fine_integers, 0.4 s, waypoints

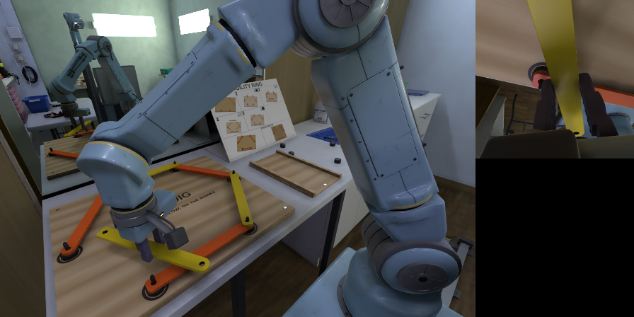R 352 354 76, 0 0 -100, 50 -86 0, 24. Base. Camera 25 400 399, 70 -56 -44, -63 -77 -3
35153,35358,7563,30292,8172,56,2450,0,0,0

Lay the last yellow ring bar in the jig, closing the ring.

37763,39225,7133,30340,8082,14,0,0,-14,0
